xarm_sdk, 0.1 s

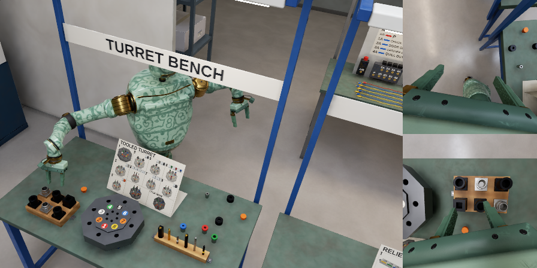R 225 -670 195, 22 -19 -96, -64 -77 0, 58. L 338 368 330, 31 11 -94, 30 -95 -1, 110. Base. Camera 1574 -718 1511, -65 43 -63, 50 86 7
right.set_servo_cartesian([224.9, -670.2, 195.1, 179.9, -16.7, -39.7])
right.set_gripper_position(451)
left.set_servo_cartesian([338.1, 367.6, 329.8, -179.4, -19.1, 17.2])
left.set_gripper_position(850)
base.move(0.0, 0.0, 0.0)

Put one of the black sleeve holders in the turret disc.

right.set_servo_cartesian([203.8, -720.2, 175.8, 179.4, -16.8, -45.1])
left.set_servo_cartesian([338.2, 367.7, 329.8, -179.3, -19.1, 17.2])
